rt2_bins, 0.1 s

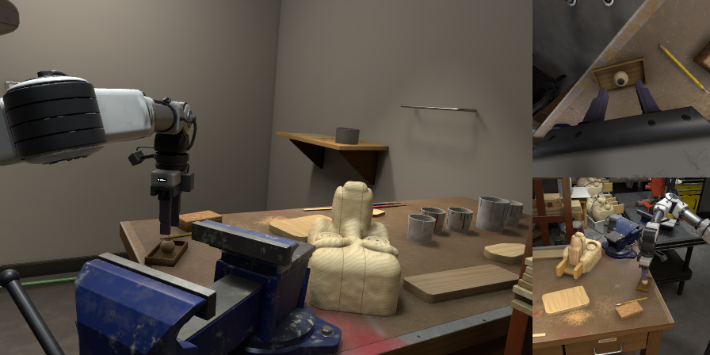R 519 286 969, 0 0 -100, -23 97 0, 48. Camera 949 -440 1243, -29 94 -19, 95 31 7

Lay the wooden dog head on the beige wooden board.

0 128 128 135 128 128 128 144
